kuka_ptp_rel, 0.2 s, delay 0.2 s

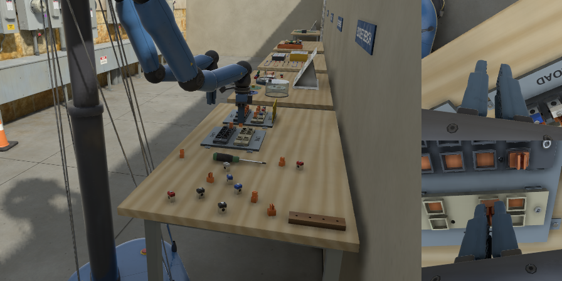R joints -29 27 69 0 -96 56, 531 33 84, 0 0 -100, 46 89 0, 9. L joints 16 13 91 0 -104 -91, 501 339 97, 0 1 -100, 97 26 0, 14. Torso joints 818. Base. Camera -138 -1402 564, 32 88 -34, 94 -34 0

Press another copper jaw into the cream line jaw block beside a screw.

R: PTP_REL {A1 -0.02, A2 1.47, A3 -3.45, A4 0.12, A5 1.98, A6 0.51}
R: GRIP(0.0)
